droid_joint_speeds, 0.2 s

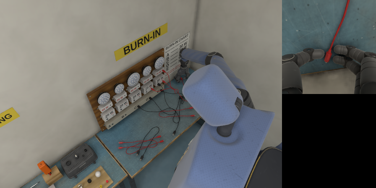R joints 56 59 -84 35 -56 5 9, 692 -945 2, 8 -9 -99, 51 86 -4, 22, tips 0 -23 158, 15 21 157, -15 21 160. Torso joints 920. Base. Camera 8 395 1424, 47 -50 -73, -78 -61 -8

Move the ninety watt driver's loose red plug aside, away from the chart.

[0.00, -0.01, 0.00, -0.02, 0.00, 0.01, -0.01, 0.86, 0.000, 0.000, 0.000, 0.000, 0.000, 0.000, 0.000, 0.000, 0.000, -0.001, 0.000, 0.000, 0.00]
